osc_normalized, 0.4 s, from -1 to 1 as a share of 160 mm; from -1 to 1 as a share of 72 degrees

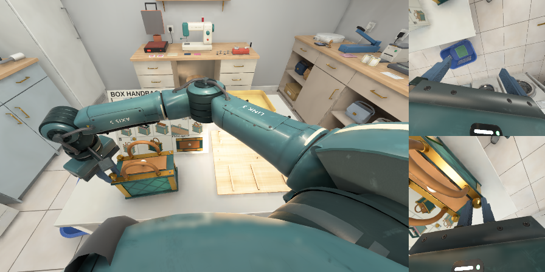R 441 100 164, 1 0 -100, -65 76 -1, 21. L 475 377 426, 0 0 -100, -61 79 0, 110. Base. Head -29 46. Camera 100 -39 574, 61 -34 -72, -49 -87 0

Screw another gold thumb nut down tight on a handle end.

[-0.004, 0.014, -0.054, -0.002, 0.009, 0.000, 0.99, 0.000, 0.000, 0.000, 0.000, 0.000, 0.000, -1.00, 0.000, 0.000, 0.000, 0.000, 0.000]
